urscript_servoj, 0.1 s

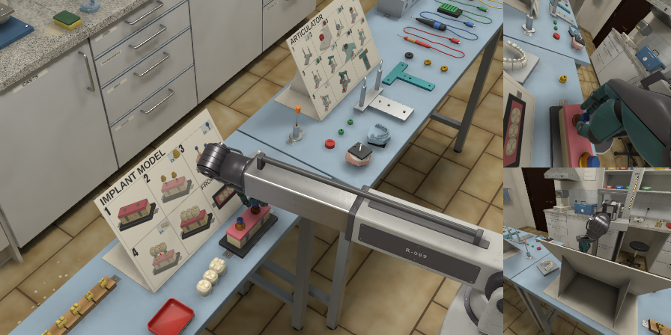R joints -5 89 242 -26 -115 132, 707 -29 978, 1 0 -100, -68 -73 -1, 23, tips 15 29 122, 24 67 123, 6 66 123, -9 31 78, -18 32 69. Torso joints 689. Base. Camera 119 890 2227, 38 -59 -71, -84 -54 -1
servoj([-0.0845, 1.5576, 0.242, -0.4589, -2.0086, 2.3049])
rq_move(193)
set_thumb([0.015, 0.029, 0.122])
set_index([0.024, 0.067, 0.123])
set_middle([0.006, 0.066, 0.123])
set_ring([-0.009, 0.031, 0.078])
set_little([-0.018, 0.032, 0.069])
set_torso([0.689])
set_base([0.000, 0.000, 0.0000])

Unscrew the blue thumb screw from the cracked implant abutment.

servoj([-0.0844, 1.5575, 0.243, -0.4592, -2.0107, 2.3003])
rq_move(195)
set_index([0.024, 0.065, 0.123])
set_middle([0.006, 0.065, 0.123])
set_ring([-0.009, 0.031, 0.077])
set_little([-0.018, 0.032, 0.070])
set_base([0.000, 0.000, -0.0001])
